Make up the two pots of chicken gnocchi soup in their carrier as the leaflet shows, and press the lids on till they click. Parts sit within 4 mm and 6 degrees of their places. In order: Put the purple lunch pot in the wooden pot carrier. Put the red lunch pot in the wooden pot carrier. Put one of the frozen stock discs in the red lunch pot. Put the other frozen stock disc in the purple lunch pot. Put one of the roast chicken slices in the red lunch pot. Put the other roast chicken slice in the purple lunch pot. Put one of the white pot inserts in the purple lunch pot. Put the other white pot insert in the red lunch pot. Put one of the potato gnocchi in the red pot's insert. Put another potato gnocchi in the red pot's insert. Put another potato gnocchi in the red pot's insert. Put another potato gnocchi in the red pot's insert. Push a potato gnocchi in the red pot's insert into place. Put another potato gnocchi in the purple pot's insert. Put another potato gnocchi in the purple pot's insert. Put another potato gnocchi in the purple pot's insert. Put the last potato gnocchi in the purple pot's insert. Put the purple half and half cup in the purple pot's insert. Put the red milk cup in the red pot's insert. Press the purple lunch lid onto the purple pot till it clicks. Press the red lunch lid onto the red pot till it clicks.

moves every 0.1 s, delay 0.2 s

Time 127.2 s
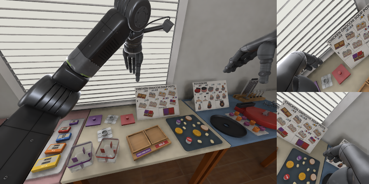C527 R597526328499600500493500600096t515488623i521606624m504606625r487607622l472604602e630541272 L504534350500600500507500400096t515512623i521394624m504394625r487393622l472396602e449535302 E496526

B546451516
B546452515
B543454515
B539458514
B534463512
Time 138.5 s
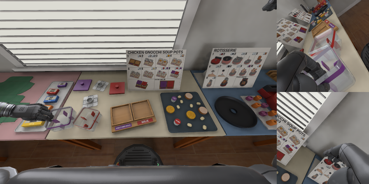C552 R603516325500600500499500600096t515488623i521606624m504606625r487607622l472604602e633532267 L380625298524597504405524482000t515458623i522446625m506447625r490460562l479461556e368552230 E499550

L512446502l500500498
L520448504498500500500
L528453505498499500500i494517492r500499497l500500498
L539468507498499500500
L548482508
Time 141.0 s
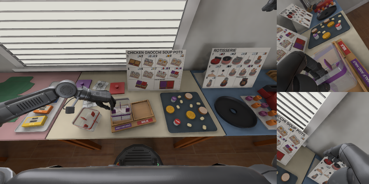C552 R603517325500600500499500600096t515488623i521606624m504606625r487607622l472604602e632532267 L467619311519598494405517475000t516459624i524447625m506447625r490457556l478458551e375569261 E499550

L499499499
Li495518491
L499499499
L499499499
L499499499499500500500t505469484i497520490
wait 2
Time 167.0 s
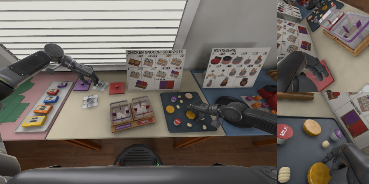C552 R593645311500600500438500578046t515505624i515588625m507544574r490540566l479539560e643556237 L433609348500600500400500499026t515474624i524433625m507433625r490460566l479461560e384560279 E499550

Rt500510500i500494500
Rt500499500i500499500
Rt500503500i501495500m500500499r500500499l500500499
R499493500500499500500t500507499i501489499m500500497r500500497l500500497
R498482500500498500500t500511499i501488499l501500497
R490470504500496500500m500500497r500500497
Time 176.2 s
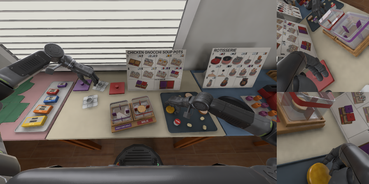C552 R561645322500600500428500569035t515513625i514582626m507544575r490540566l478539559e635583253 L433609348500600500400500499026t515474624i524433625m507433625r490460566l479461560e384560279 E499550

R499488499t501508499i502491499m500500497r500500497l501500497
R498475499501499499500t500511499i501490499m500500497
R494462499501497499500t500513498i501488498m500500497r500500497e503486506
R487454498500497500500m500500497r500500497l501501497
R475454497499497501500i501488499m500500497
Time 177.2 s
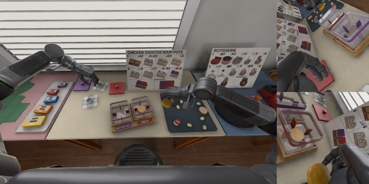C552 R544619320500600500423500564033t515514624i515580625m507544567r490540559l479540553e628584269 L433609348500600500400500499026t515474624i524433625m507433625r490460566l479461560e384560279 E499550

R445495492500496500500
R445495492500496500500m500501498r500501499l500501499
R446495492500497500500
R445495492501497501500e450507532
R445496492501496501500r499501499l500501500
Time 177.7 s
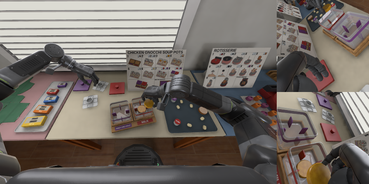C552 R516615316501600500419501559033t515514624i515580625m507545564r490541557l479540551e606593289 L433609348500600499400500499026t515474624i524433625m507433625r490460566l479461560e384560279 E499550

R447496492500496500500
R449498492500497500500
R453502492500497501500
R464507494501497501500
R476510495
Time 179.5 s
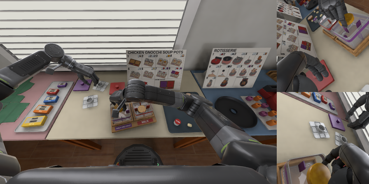C552 R480618311500600500415500552033t515514624i515580625m507545563r490542556l478542551e574597300 L433609348500600499400500499026t515474624i524433625m507433625r490460566l479461560e384560279 E499550

R501519500
R501520500
R501528499
R501536499
R501533499
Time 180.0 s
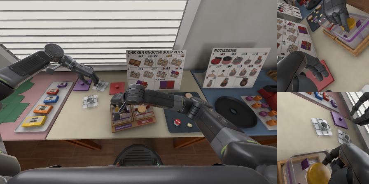C552 R479627312500600500415500552033t515514624i515580625m507545563r490542556l478542551e576602297 L433609348500600499400500499026t515474624i524433625m507433625r490460566l479461560e384560279 E499550

R501523499
R501512499
hold
hold
hold
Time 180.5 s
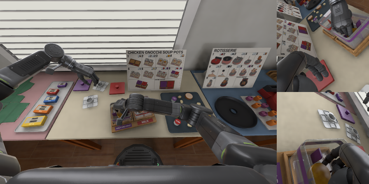C552 R480640312500600500415500552033t515514624i515580625m507545563r490542556l478542551e578607293 L433609348500600500400500499026t515474624i524433625m507433625r490460566l479461560e384560279 E499550

R501499499499500500500t501506500i500494500
Rt500499500i500499500
Ri500501500
Rt500499500i500502500
Rt500499500i500502500
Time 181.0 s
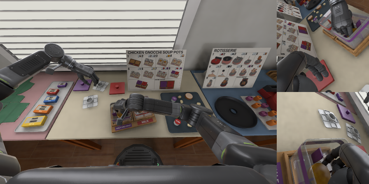C552 R480640312500600499415500552036t515512624i515581626m507545563r490542556l478542551e578607293 L433609348500600500400500499026t515474624i524433625m507433625r490460566l479461560e384560279 E499550

R501496500t500498500i500503500
R501485500t500496500i500505500
R500470499i500503500m500499503r500499502l500499501
R500457499m500499507r501497503l500499504e494481516
R501449499m500498507r500499506l500499503e492476520
R503445500m500499507r500499504l501499505
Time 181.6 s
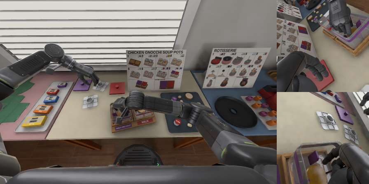C552 R479632312500600499415500552041t515508624i515586626m507544564r490542557l478541552e576602296 L433609348500600499400500499026t515474624i524433625m507433625r490460566l479461560e384560279 E499550

R507445502m500500505r500500503
R516448507500499500500r500500502l500500503
R526456511r500500502l500500502
R538470517r500500502
R546484521t500501500r500500502
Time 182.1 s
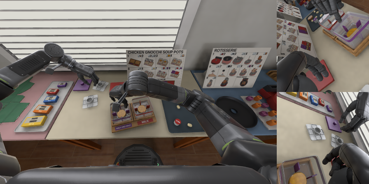C552 R484605314500600500414500552042t515508624i515586626m507543574r490540563l478540557e577589304 L433609348501600500400501499026t515474624i524433625m507433625r490460566l479461560e384560279 E499550

R550498523r500500502l501500501
R550506523500499500500
R550511523
R550512522l500499501
R550511521
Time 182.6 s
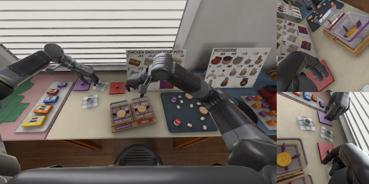C552 R507601325500600500414500551041t515508624i515586626m507543574r490540566l479540559e599588297 L433609348500600500400500499026t515474624i524433625m507433625r490460566l479461560e384560279 E499550

R550511520
R552512519
R552512517500499500500
R552511515
R552511514
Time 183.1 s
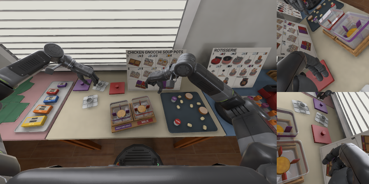C552 R533607336500600500414500551041t515508624i515586626m507543574r490540566l479539560e616587283 L433609348500600500400500499026t515474624i524433625m507433625r490460566l479461560e384560279 E499550

R553512513
R554512512
R553511510500499499500
R554511509
R553511507
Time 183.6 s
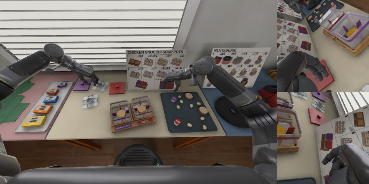C552 R560614343500600500413500550041t515508624i515586626m507543574r490540566l479539560e627584272 L433609348500600500400500499026t515474624i524433625m507433625r490460566l479461560e384560279 E499550

R553512507
R552514507e509492488
R551516507e506495492
R547520506500499500500
R539525504
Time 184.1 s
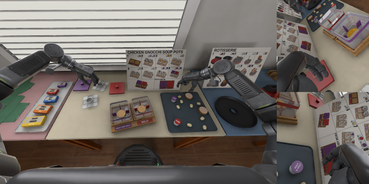C552 R587621347500600500413500549041t515508624i515586626m507543574r490540566l479539560e632581265 L433609348500600500400500499026t515474624i524433625m507433625r490460566l479461560e384560279 E499550

R526525503
R515523501
R505514500
R501504499
hold
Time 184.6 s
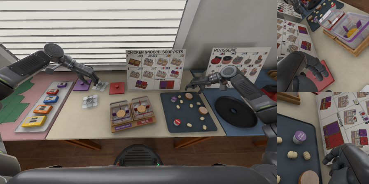C552 R602633349500600499412500548041t515508624i515586626m507543574r490540566l479539560e630584264 L433609348500600499400500499026t515474624i524433625m507433625r490460566l479461560e383560279 E499550

hold
hold
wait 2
R499498499
R498498499
hold
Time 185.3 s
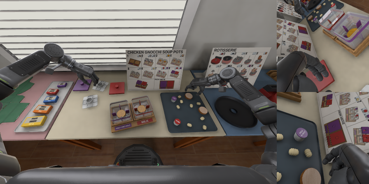C552 R602633349500600499412500548041t515508624i515586626m507543574r490540566l479539560e630584264 L433609348500600499400500499026t515474624i524433625m507433625r490460566l479461560e383560279 E499550

hold
hold
R500512499t500497500i500502500
R501525500501500500500
R500528499
R500520499t500499500
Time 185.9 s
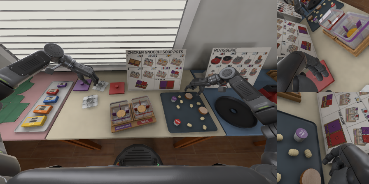C552 R602637349500600499413500548043t515507624i515587626m507543574r490540566l479539560e630586264 L433609348500600500400500499026t515474624i524433625m507433625r490460566l479461560e384560279 E499550

R500511499
hold
hold
hold
Rt500505500i500496500
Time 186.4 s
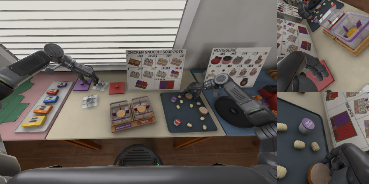C552 R602644349500600500413500548045t515506624i515588626m507543574r490540566l479539560e628588264 L433609348500600500400500499026t515474624i524433625m507433625r490460566l479461560e383560279 E499550

Rt500511500i500490500
R500499499500501500500t500511500i500489500
Rt500510500i500489500
Rt500502500i501497500l500500499
R500497499t500505499i501493499m500500498r500501498l501501498
R498488498t501510498i502490498m500500497r500500497l501500497
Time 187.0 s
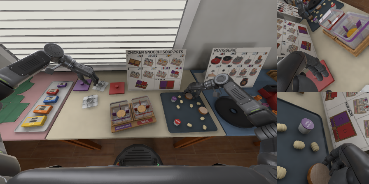C552 R602644350500600500413500549031t515515625i515579626m507543574r490540566l479539560e628588264 L433609348500600499400500499026t515474624i524433625m507433625r490460566l479461560e384560279 E499550

R493476497m500500497l501501497
R482466494t501513498i501488498m500500497r500500497
R469464489m500500497r500500497l501500498
R457469485t501512499m500500497l500500498e507489495
R452477483m500500497r500500497l500500498
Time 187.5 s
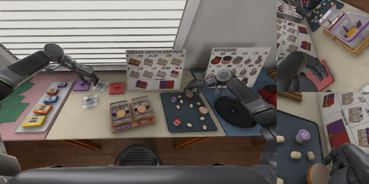C552 R595633347500600500413500549030t515516624i515577625m507544569r490540562l479540556e631584262 L433609348500600499400500499026t515474624i524433625m507433625r490460566l479461560e383560279 E499550

R447483482
R446486481500501500500m500500497r500501497l500501498
R446487481
R446488481
R445488481m500501498r500501498l500501498
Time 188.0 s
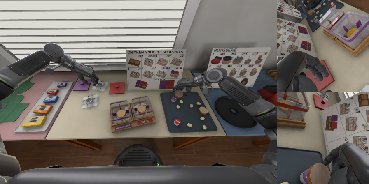C552 R569624338501600500413501550030t515516624i515577625m507544565r490541558l479541553e631584263 L433609348500600499400500499026t515474624i524433625m507433625r490460566l479461560e384560279 E499550

R446488481500501501500
R447488481
R447488481r499502499
R446488482
R446489481500501500500
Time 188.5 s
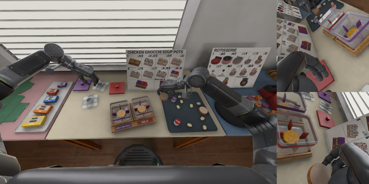C552 R541618329500600500414500551030t515516624i515577625m507545563r490542556l478542551e622590274 L433609348500600499400500499026t515474624i524433625m507433625r490460566l479461560e384560279 E499550

R448491481
R452495483
R463502486
R474507490
R488506494
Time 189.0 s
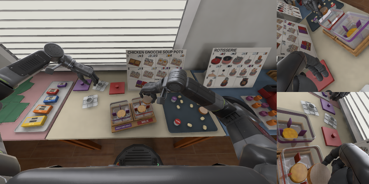C552 R516616321501600500414500552030t515516624i515577625m507545563r490543556l478542551e606596287 L433609348500600499400500499026t515474624i524433625m507433625r490460566l479461560e384560279 E499550

hold
hold
hold
hold
hold
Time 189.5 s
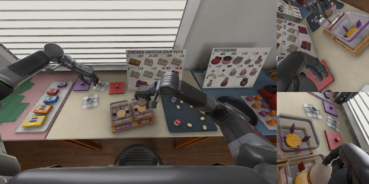C552 R512617320500600500414500552030t515516624i515577625m507545563r490543556l478542551e603598287 L433609348500600500400500499026t515474624i524433625m507433625r490460566l479461560e384560279 E499550

hold
R502500499
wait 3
R501513500
R501527500
R501535499
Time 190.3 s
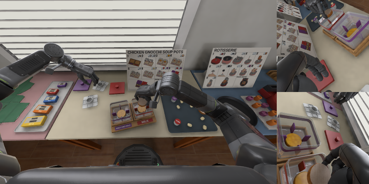C552 R512619320500600500414500552030t515516624i515577625m507545563r490543556l478542551e603598287 L433609348500600500400500499026t515474624i524433625m507433625r490460566l479461560e384560279 E499550

R501532500
R501527499
R500519499t502512498
R500509499
hold
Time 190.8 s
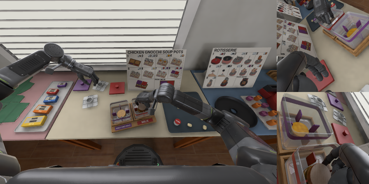C552 R512635320500600500414500552030t515516624i515577625m507545563r490543556l478542551e604604280 L433609348500600499400500499026t515474624i524433625m507433625r490460566l479461560e384560279 E499550

R501499499
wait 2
R501499499500501500500t500506500i500494500
Rt499500500i500499500
Rt500499500i500501500
Rt500499500i500502500
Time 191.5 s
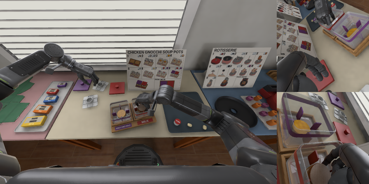C552 R512636320500600500415500552031t516515624i515578625m507545563r490543556l478542551e604605280 L433609348500600499400500499026t515474624i524433625m507433625r490460566l479461560e384560279 E499550

Rt500498500i500502500
R501496499t500497500i500503500
R501485499t500496500i500504500m500499504r500498504l500499503
R501470499i500503500m500500506
R501456500t499498500m500500506r500498507l501498506e499481517
R501448500500501501500m500500506e498477521
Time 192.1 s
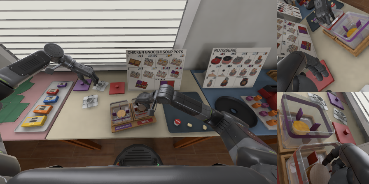C552 R512632320500600500415500552037t516511624i515583625m507544565r490542557l478541552e604603282 L433609348500600499400500499026t515474624i524433625m507433625r490460566l479461560e384560279 E499550

R506445499500503500500m500499505r500500503l500500503
R513447498500505500500r500500502l500500502
R527456498500506500500m500500502r500500502l500500502
R541470498499506500500r500500502
R552488499499507500500r500500502
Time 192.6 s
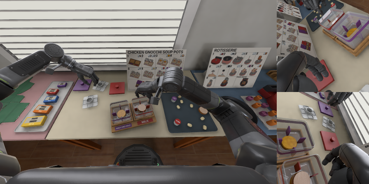C552 R516606320500600501418500557039t515510624i515583625m507543573r490541564l478540558e606591290 L433609348500600499400500499026t515474624i524433625m507433625r490460566l479461560e384560279 E499550

R554503499500506500500
R554514499500506500500
R554518499500506500500
R553519499500506500500
R553519498500506499500
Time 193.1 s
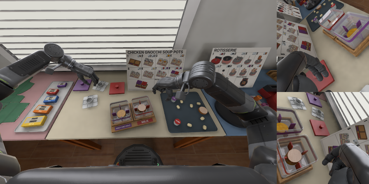C552 R541605320500600500425499566039t515509624i515583625m507544574r490541566l478539559e627585269 L433609348500600500400500499026t515474624i524433625m507433625r490460566l479461560e384560279 E499550

R553520498500507499500
R554520499500507500500
R553519499500507500500
R553519499500506500500
R552519499500506500500
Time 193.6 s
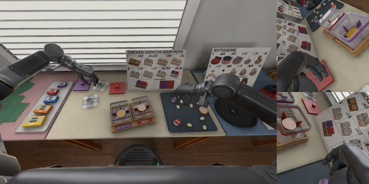C552 R569615320500600500433500574039t515509624i515583625m507544574r490541566l478539559e641568245 L433609348500600500400500499026t515474624i524433625m507433625r490460566l479461560e384560279 E499550

R553519500500507500500
R552519500500507500500
R552519499500506500500
R551519499500506500500
R547517499500506499500
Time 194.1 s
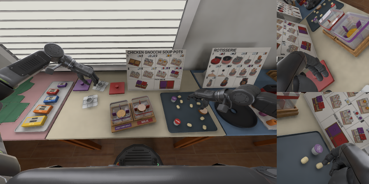C552 R596626319500600500442500581039t515509624i515583625m507544574r490541566l478539559e643549235 L433609348500600500400500499026t515474624i524433625m507433625r490460566l479461560e384560279 E499550

R538514499500505499500
R528510499500503500500
R516505499500502500500
hold
hold
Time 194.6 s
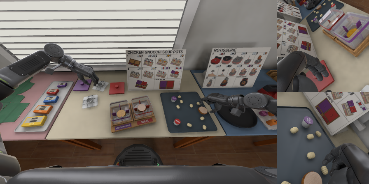C552 R616633319499600500449500586039t515509624i515583625m507544574r490541566l478539559e643546234 L433609348500600500400500499026t515474624i524433625m507433625r490460566l479461560e383560279 E499550

hold
hold
hold
R499499500
R498499500
R497499500
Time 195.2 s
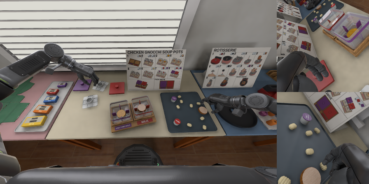C552 R617633319500600500449500586039t515509624i515583625m507544574r490541566l478539559e643546234 L433609348500600500400500499026t515474624i524433625m507433625r490460566l479461560e383560279 E499550

hold
hold
hold
R500512500t500496500i500504500
R500525501500499500500
R499528501
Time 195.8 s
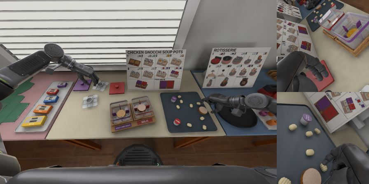C552 R616634319500600500449500586039t515509624i515583625m507544574r490541566l478539559e643547234 L433609348500600500400500499026t515474624i524433625m507433625r490460566l479461560e383560279 E499550

R500521501
R500511500i500501500
hold
hold
hold
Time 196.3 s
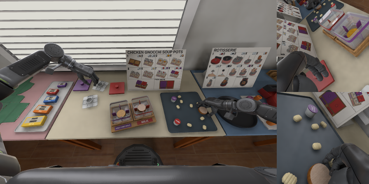C552 R616644320500600500448500586045t515506624i515587625m507544574r490541566l478539559e643555236 L433609348500600500400500499026t515474624i524433625m507433625r490460566l479461560e383560279 E499550

hold
Rt500502500i500497500
Rt500508500i500491500
Rt500511500i500488500
Rt500511500i500489500
Rt500509500i500495500
R500497500t500499500i500498500
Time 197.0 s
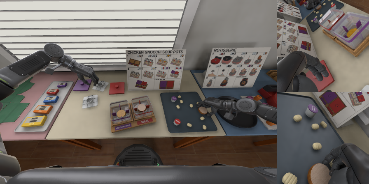C552 R616644320500600500448500586032t515513624i515578625m507544574r490541566l478539559e643554236 L433609348500600500400500499026t515474624i524433625m507433625r490460566l479461560e383560279 E499550

R499487499t501503499i501493499m500500499r500500499l501500499
R496475499500498500500t501507499i502489498m500500497r500500497l501500497
R488463499500496500500t501511499i502489499
R478457499500495500500t500513499i501489499m500500497r500500497
R465462498500495500500m500500497r500500497l501500498
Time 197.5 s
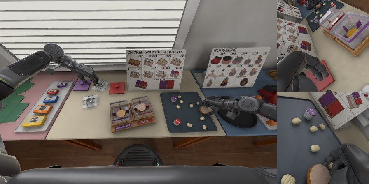C552 R615638319500600500447500585031t515513624i515575625m507544572r490541564l479539557e643549235 L432609348500600500400500499026t515474624i524433625m507433625r490460566l479461560e383560279 E499550

R455470497500495500500i500488498m500500497l501501498
R447480496499495500500m500500497r500500497l500501498
R444487496499495500500
R443492496500495500500m500500497r500501497l500500498
R443494497500495501500
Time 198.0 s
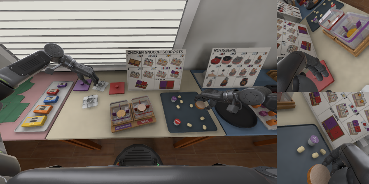C552 R594622318500600500439501580030t515514625i514576625m507544567r490540560l479540554e643550236 L433609348500600500400500499026t515474624i524433625m507433625r490460566l479461560e384560279 E499550

R443495497500495501500i502488498m500500497r500501498l500501498e492553525
R442494497500495500500e487554531
R442494496500494500500m500501498r500501498l500501499
R442494496500494500500
R443494496500495500500
